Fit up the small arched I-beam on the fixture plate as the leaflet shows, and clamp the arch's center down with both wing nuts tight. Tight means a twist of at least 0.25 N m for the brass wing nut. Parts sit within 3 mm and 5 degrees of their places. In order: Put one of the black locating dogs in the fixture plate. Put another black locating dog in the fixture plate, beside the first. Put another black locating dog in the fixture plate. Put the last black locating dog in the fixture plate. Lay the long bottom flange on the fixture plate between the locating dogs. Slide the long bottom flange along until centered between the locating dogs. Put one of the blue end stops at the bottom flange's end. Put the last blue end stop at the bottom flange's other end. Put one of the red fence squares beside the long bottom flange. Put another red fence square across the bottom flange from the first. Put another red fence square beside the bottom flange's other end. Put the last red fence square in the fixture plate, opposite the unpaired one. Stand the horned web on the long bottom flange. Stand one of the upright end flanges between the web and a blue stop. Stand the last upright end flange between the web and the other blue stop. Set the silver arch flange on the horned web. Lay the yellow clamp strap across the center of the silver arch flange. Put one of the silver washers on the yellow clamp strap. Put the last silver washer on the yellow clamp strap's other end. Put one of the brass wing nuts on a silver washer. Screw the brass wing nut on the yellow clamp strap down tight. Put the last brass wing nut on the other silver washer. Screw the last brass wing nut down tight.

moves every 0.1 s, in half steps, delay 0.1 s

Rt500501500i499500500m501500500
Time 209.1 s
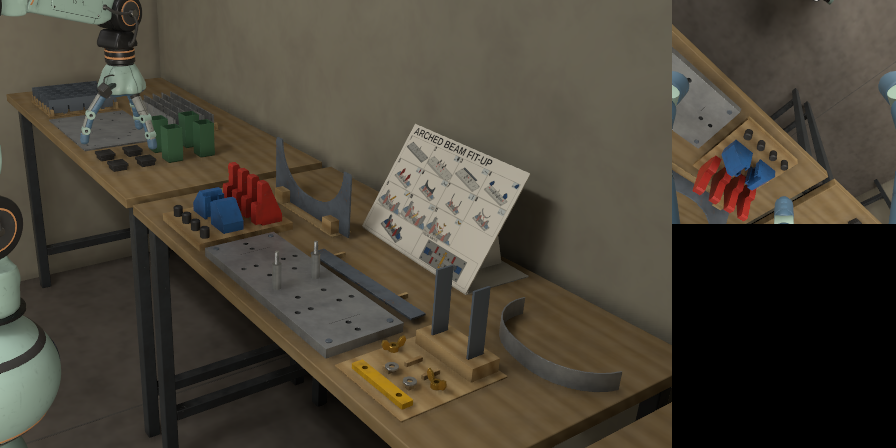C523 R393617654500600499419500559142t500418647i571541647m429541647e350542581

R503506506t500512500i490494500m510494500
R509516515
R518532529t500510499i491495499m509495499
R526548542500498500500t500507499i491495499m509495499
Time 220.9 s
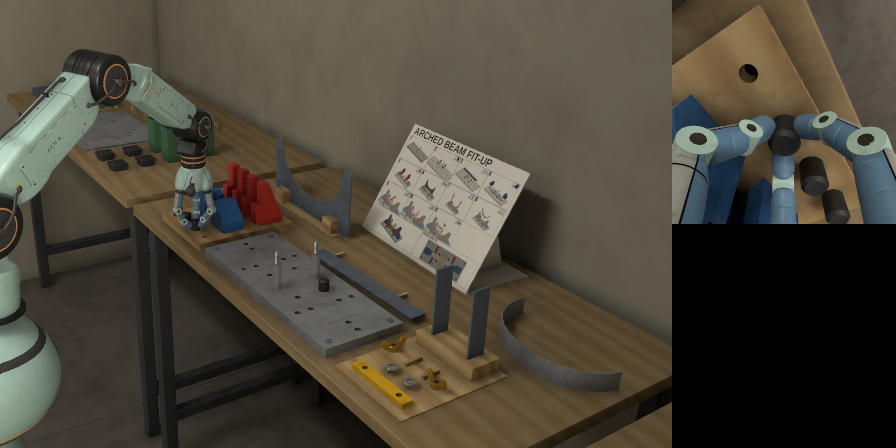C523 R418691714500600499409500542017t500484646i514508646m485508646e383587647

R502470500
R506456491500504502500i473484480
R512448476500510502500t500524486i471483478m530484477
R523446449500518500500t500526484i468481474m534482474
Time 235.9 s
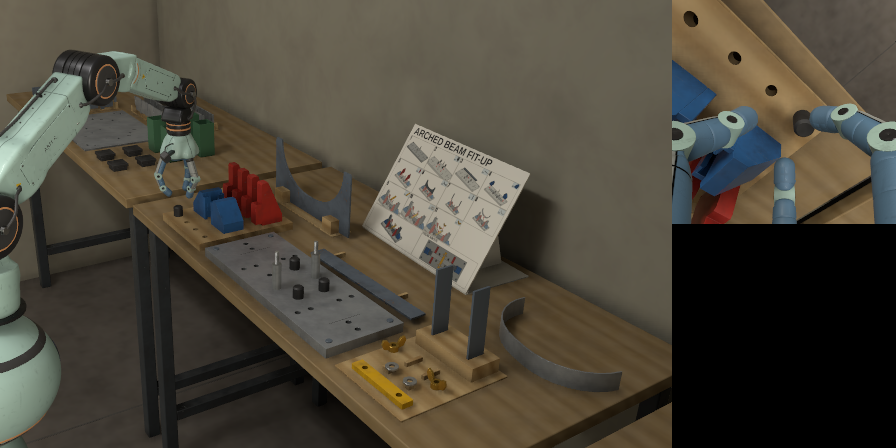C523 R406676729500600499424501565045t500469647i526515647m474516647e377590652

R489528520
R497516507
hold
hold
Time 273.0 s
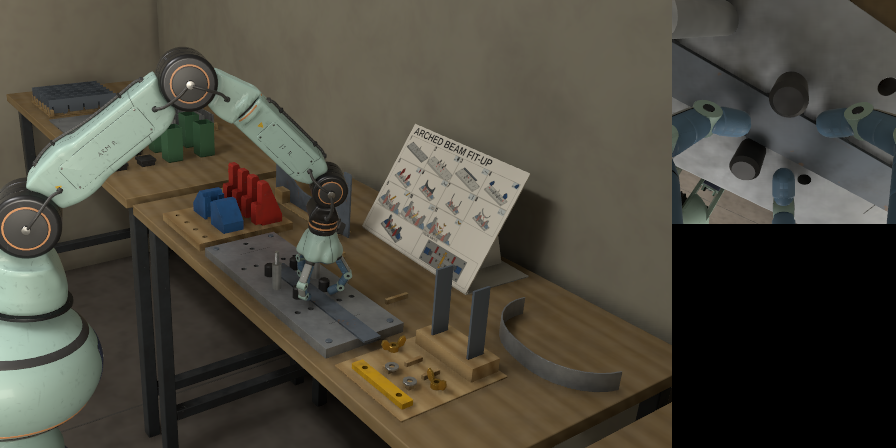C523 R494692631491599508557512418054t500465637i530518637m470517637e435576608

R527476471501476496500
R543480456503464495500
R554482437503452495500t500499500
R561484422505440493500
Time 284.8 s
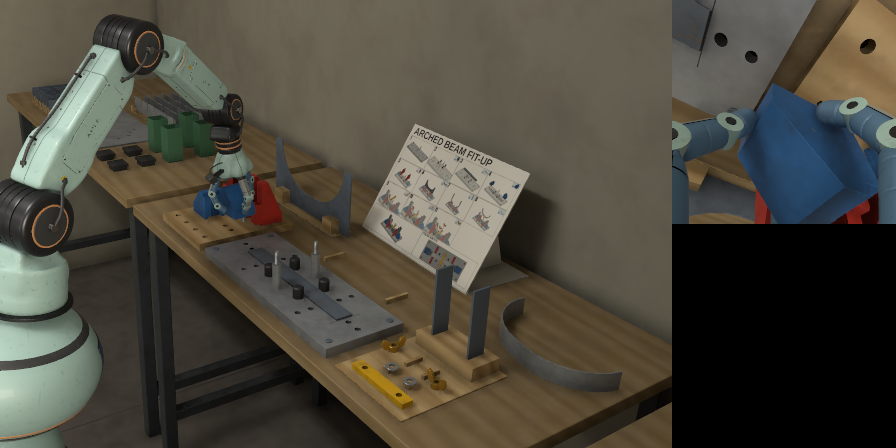C523 R448676704513599508443501582053t500470644i533516646m468517646e403568638

R566464407t500525489i456484475
R563462407500500502500
R560462406
R558466406500500500500
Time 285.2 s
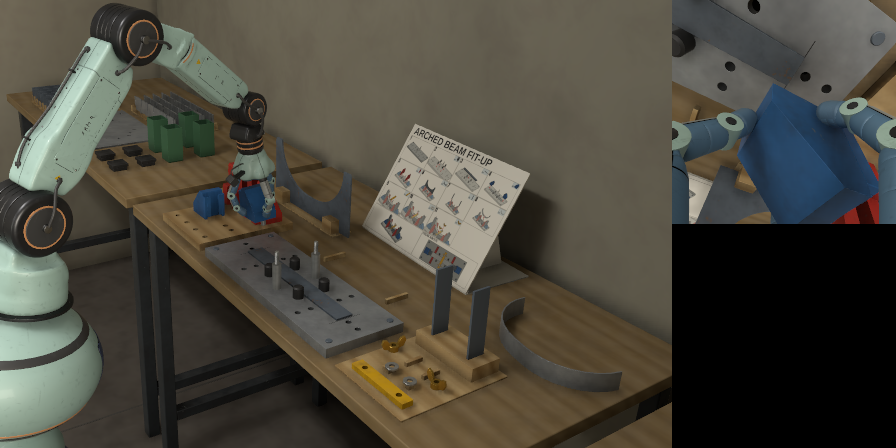C523 R462669684511599510443499582053t500470644i533517646m467517646e405561625

R558474406t500524490i455484475m544481474
R559482402500500500500
R563490399502500502500
R562498403t500523490m544482475
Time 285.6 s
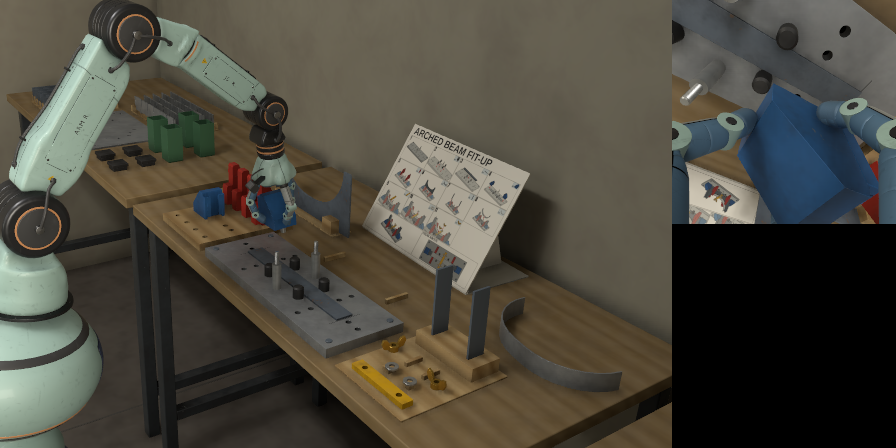C523 R474664663511599511442497582053t500470644i532517646m467517646e407557614

R563504401
R564506403
R564510403500502500500t500522491i454484474m544482474
R564514403
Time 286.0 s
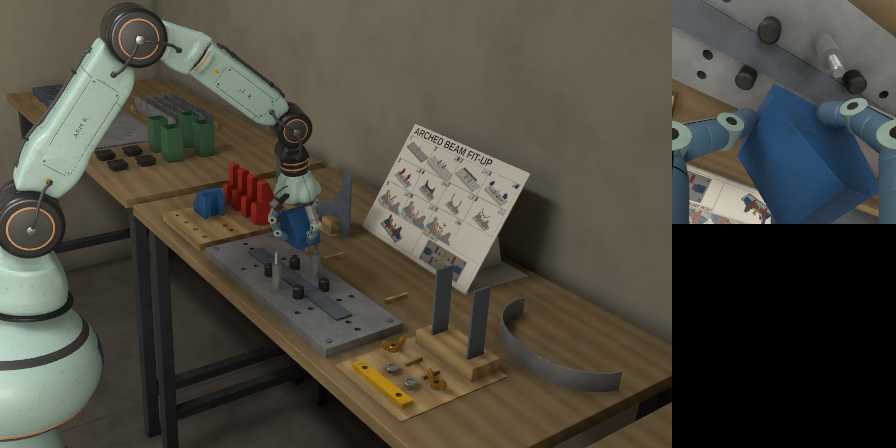C523 R488666641510599512443496582053t500470644i532517646m467517646e413557607

R564516405500500500500
R562520405
R563526407500500500500t500521491i455485474m544483474
R561534408502500502500
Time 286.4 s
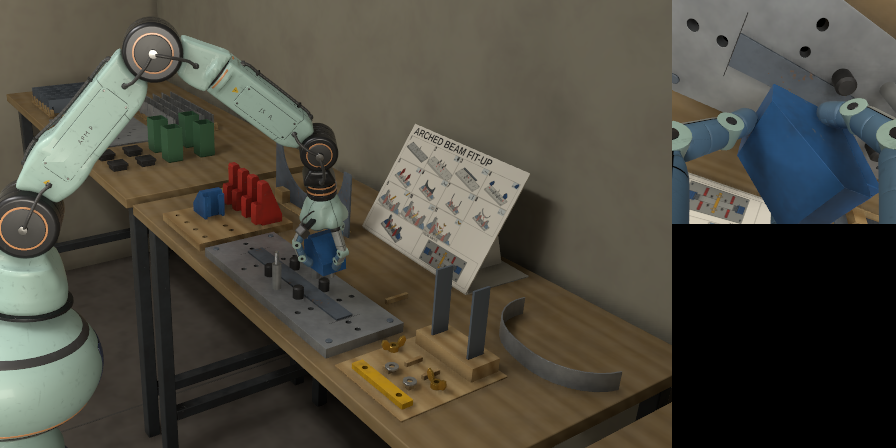C523 R502670621509599513443495582053t500470645i532517646m467517646e422562601

R554540417
R545544433
R529542456t500520492i454485474m545484474
R514534477
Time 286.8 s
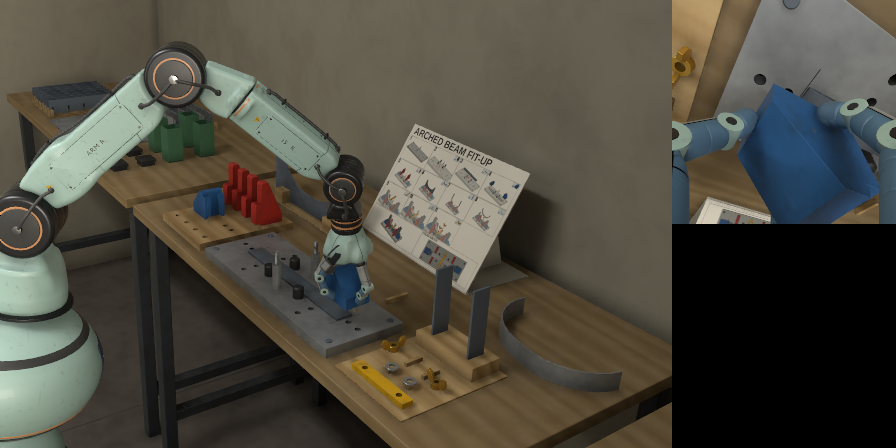C523 R513680604508599514442493581053t500470645i532517646m467517646e434571594

R504520491
R501506496i455486474
hold
Rt500519493
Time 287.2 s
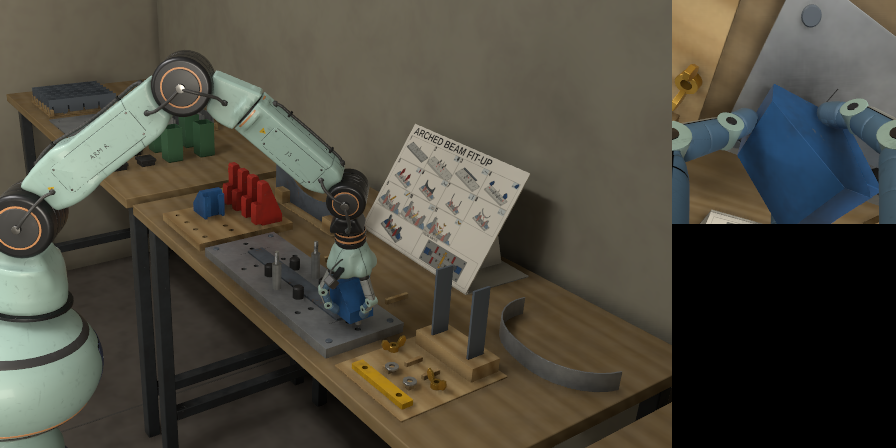C523 R515684602509599514442494582053t500470645i532517646m467517646e437574592

hold
hold
Rt500518493i454487474m545485474
R498496502
hold
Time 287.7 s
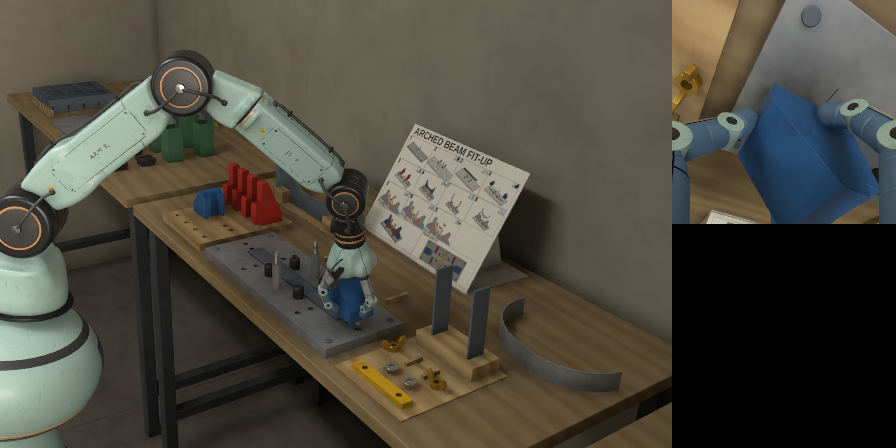C523 R514684602509599514443494582053t500470645i532518646m467517646e437574592

hold
hold
R502504498499498506500t500517494i454487475m546486474
R503512495496496511500
R506518497
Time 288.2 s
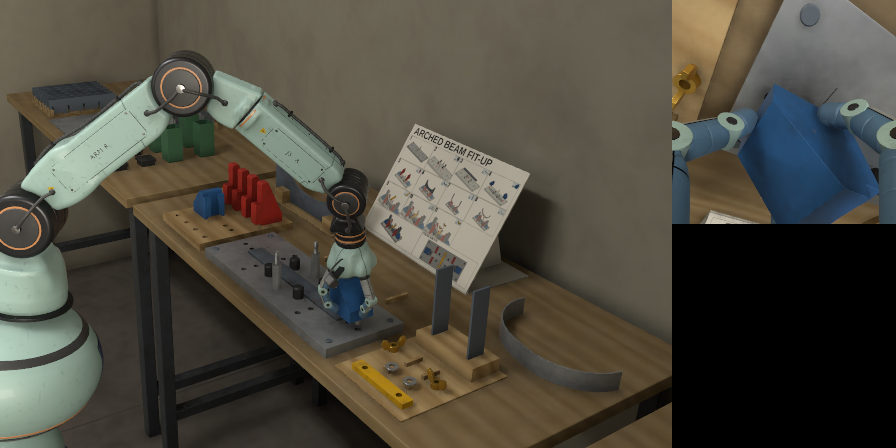C523 R514684602507599513442493581053t500470645i532518646m467517646e438575593

R504522499499498504500t500516494m546486473
R500520500i454488474
R500520502500500500500
R500510502t500515494
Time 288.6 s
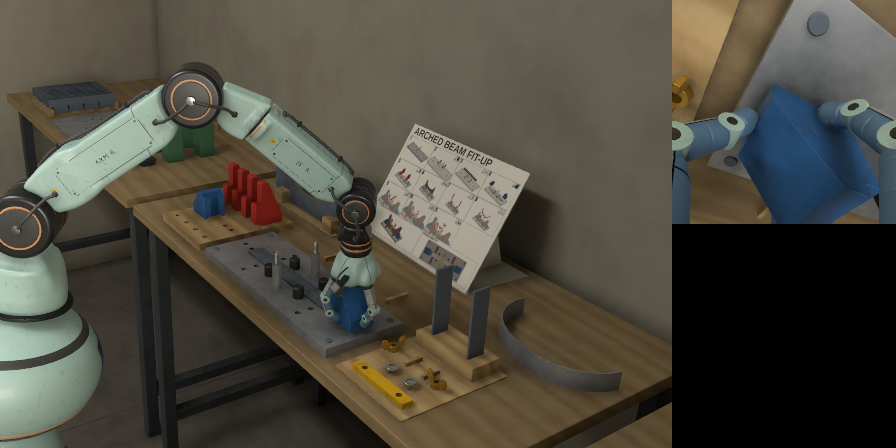C523 R515690602502599512441492580053t500470645i532518646m467518646e441580593

Rm547486473
Rt500514495
hold
R500504500t500511497i462487482m538485481
R500502500t500504499i487496497m514496497
R500496500t500499500i501501500m499501500
R500486500t500497500i502502500m498502500
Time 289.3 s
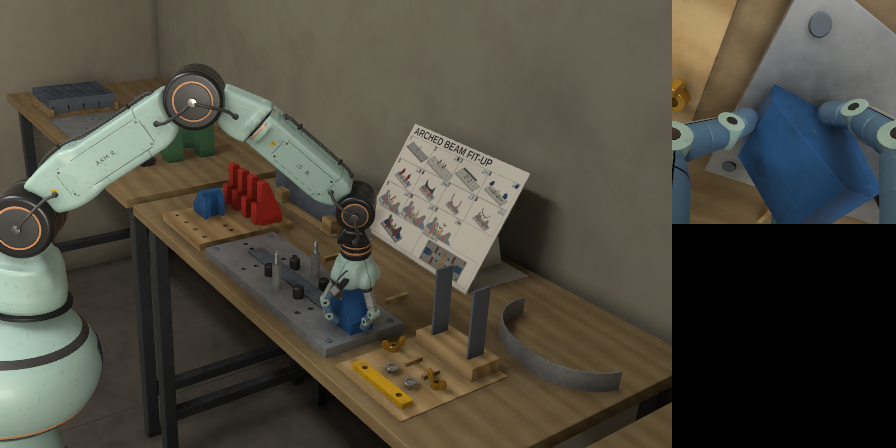C523 R515691602503599511441492581053t500470645i532518646m467518646e441580593

R500472502t500495500i503503500m497503500
R500448500t500480501i513509500m487509500
R498434502t500478501i519512500m485510500
R490436512500508500500i512507500m490506500
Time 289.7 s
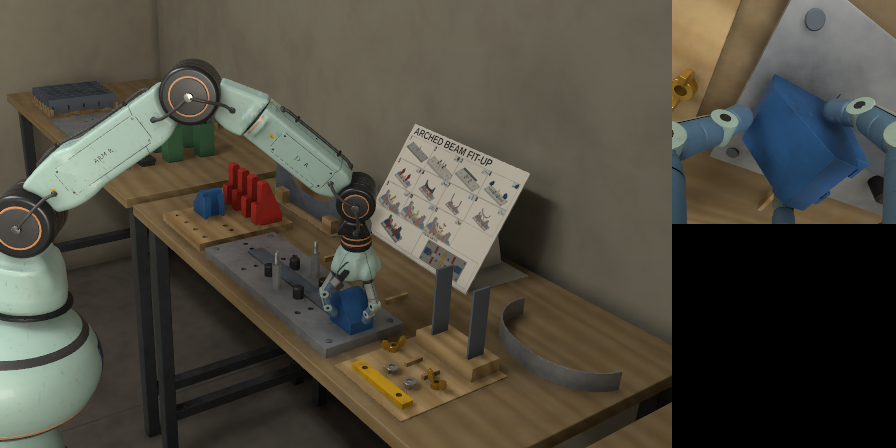C523 R515684602503599512441492581068t500462646i538522646m462522647e439577593

R479450528498518502500t500492500i504502500
R463462551498532502500i498499500
R450470570498546502500
R436472585499554504500
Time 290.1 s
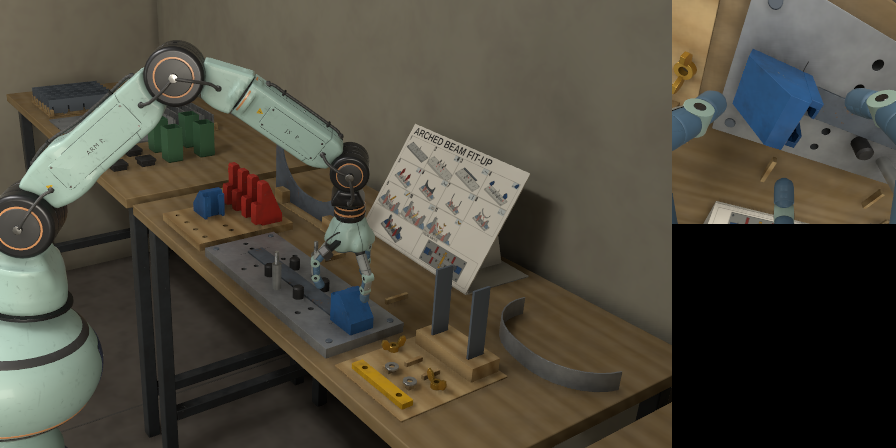C523 R510673608504599510453493588096t500445646i550529647m452528647e432569596

R431474592499558506500
R428476594499562506500
R428478596499564506500
R426478597501564506500
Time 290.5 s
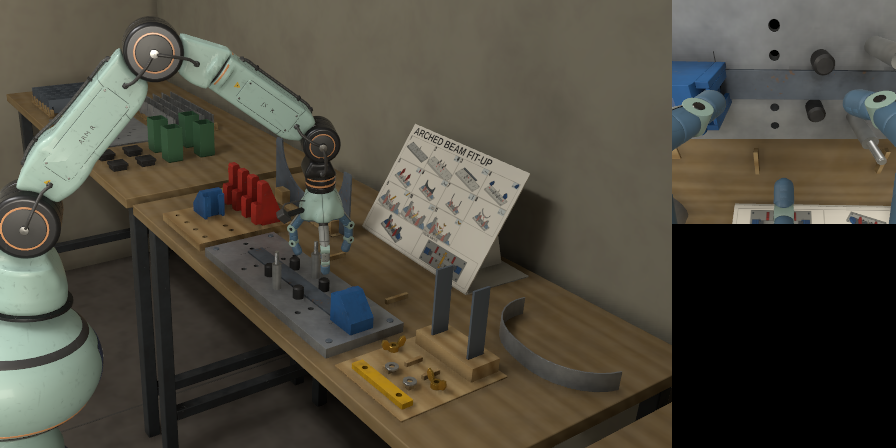C523 R496667627505600506495494600096t500444646i549528647m452528647e420561603

R428480594503562506500
R428482594503562508500
R426482597503564508500
R426484597503564508500
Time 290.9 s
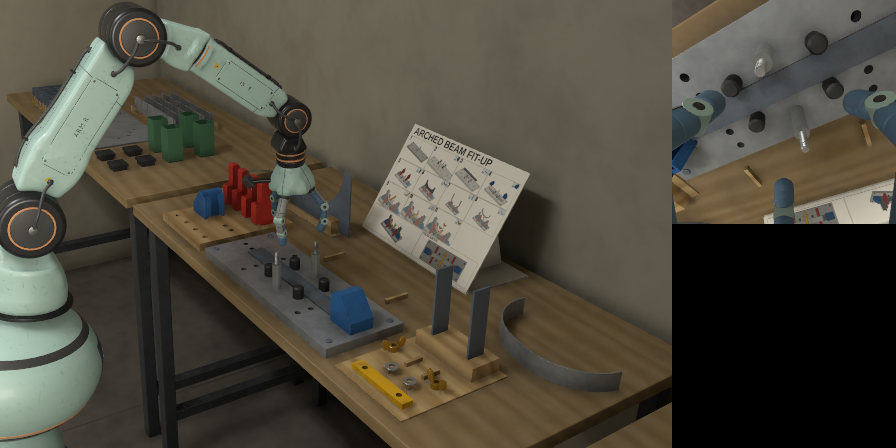C523 R480663648504600504542494591096t500444646i549528647m452528647e411557610

R426486595503562508500
R426488595505564505500
R424492597505564505500
R424500597505564505500
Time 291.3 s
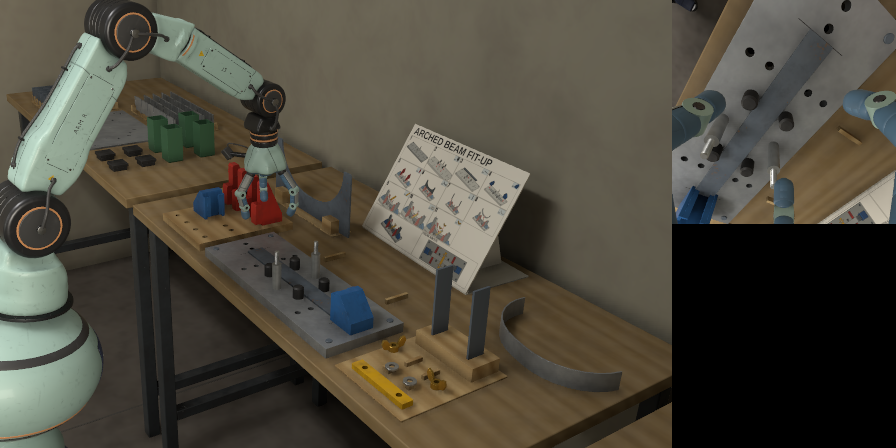C523 R466660666503600504575495566096t500444646i549528647m452528647e405556616

R428510594507562505500
R430520598507564505500
R437526601507564505500
R440528604507566503500
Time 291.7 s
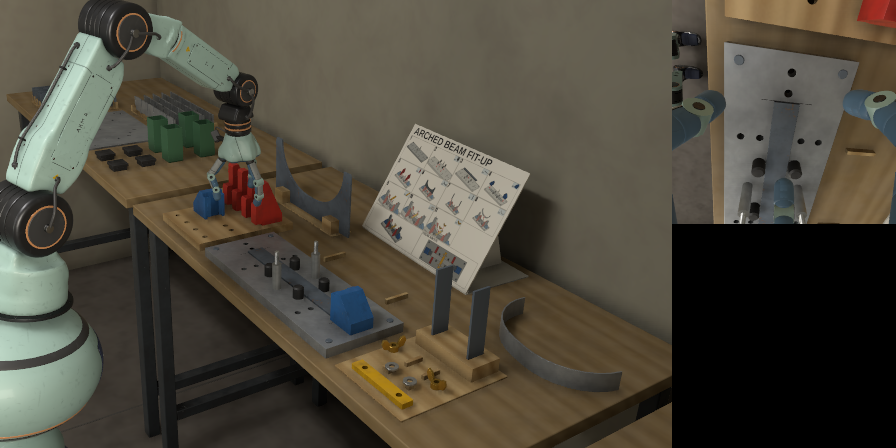C523 R448661690503600506598496517096t500444646i549528647m452528647e401558625

R444526604509568503500
R444524606509570503500
R446524605508568501500
R446524605508566499500
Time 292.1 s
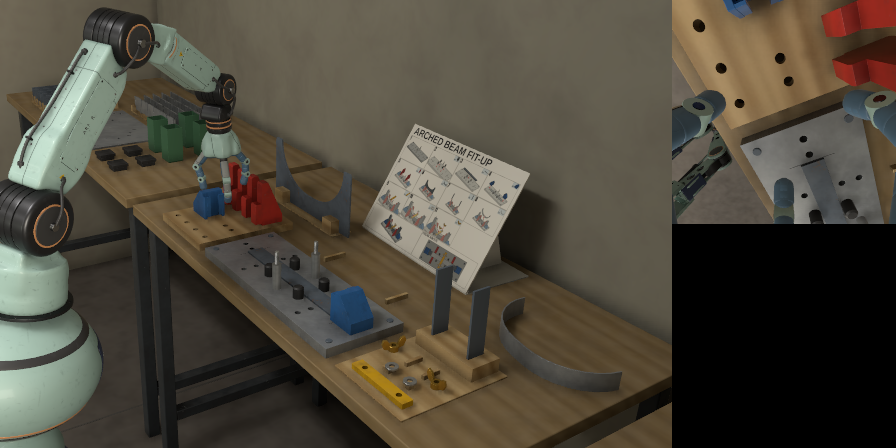C523 R435667713506600508594497467096t500444646i549528647m452528647e398566638

R449524601506562499500
R458522583506554499500
R467520565506542499500
R478516547504530499500
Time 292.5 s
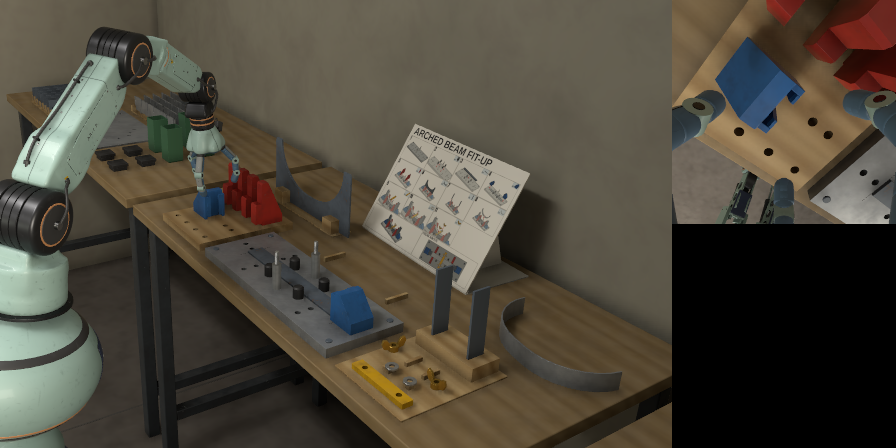C523 R425672734511599508570498428096t500444646i549528647m452528647e394578652

R487514529502518500500
R494510513502508500500
hold
hold
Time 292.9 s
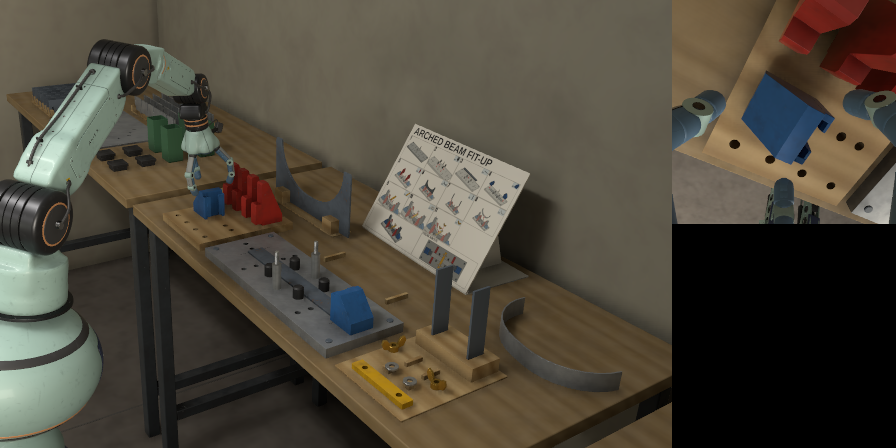C523 R421675741513599507557499418096t500444646i549528647m452528647e392584658

hold
R500510500t500505500i496498500m504498500
R500524500
R502536500i496498500m504498500
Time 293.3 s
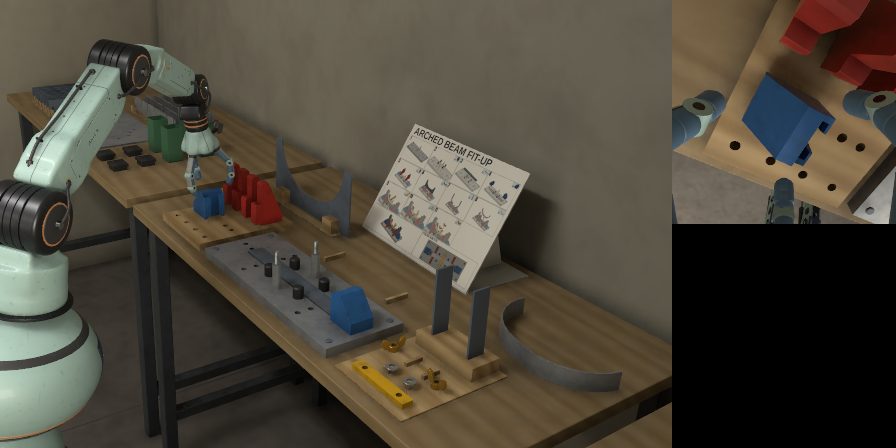C523 R421675741513599508557499418094t500445646i548528647m452527647e392584658

R502542500t500504500i496497500m504498500
R500546498t500504500i496497500m504498500
R500544500502500498500t500505500i496497500m504497500
R502538500t500505500i496498500m504497500
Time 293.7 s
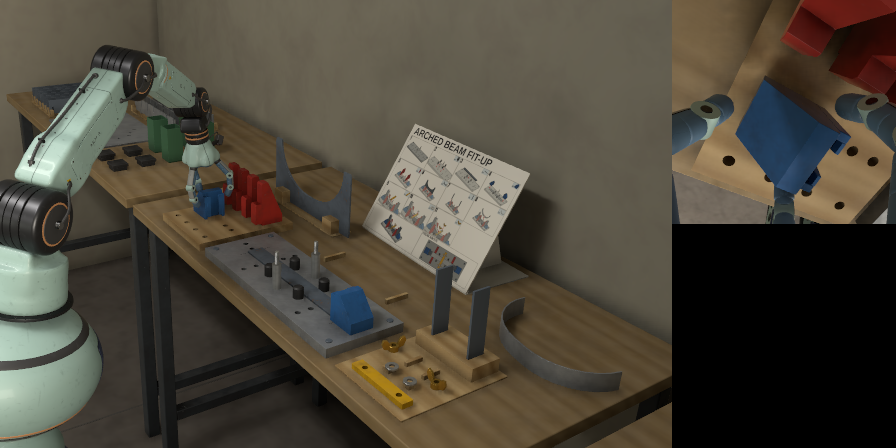C523 R422684741513599508557499418082t500451646i543525647m457525647e393587660

R500528498t500505500i496498500m504497500
R500516498t500505500i496498500m504498500
R500506500t500505500i496498500m505498500
Rt500505500i496498500m505498500
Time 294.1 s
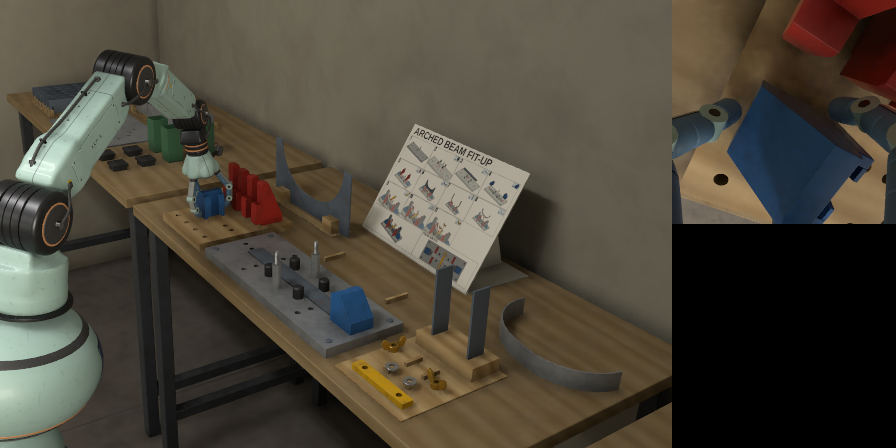C523 R422691741514599508557499418071t500457646i539522647m462522647e393590661

Rt500505500i496498500m505497500
Rt500499500i495497500m500500499
Rt500499500
Rt500513496i484491495m517490495
Rt500527491i469482486m533481487
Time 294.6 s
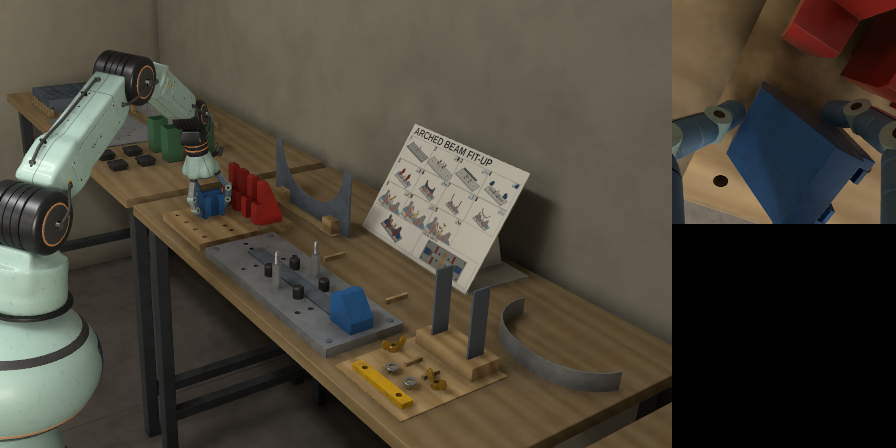C523 R422691741514599508557499418065t500460647i534519647m464521646e393590661

Rt500536484i459477475m543476476
Rt500534485
Rt500532486i459479476
Rm541479477
Rm542480477
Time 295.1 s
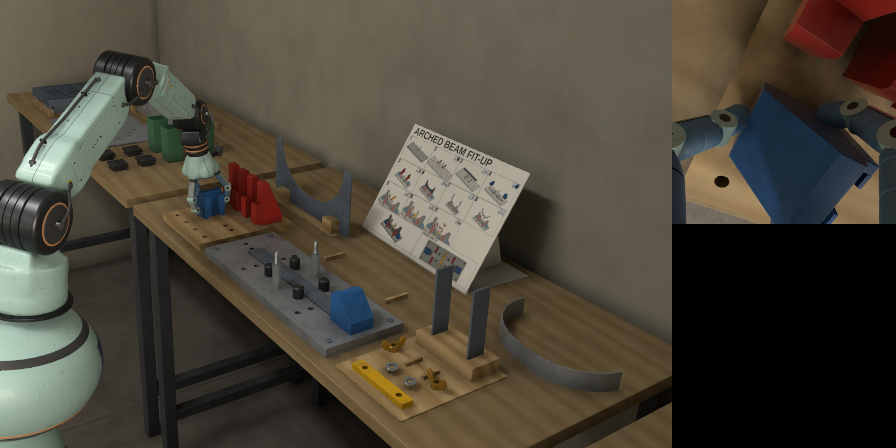C523 R422691742513599508557499418057t500465645i532517646m467517646e393590661

hold
R502492498
R502478498
R503464495
R505452493
R512450476t500528488i458482476m543483476
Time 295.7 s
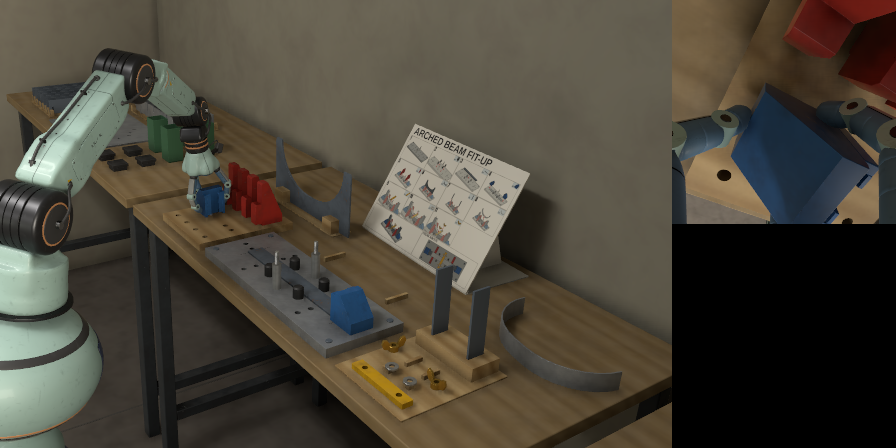C523 R421688741513599508557499418054t500467645i532516646m467515646e393588660

R522454453
R534460431498500498500
R547470412
R559482402496500499500m544483476
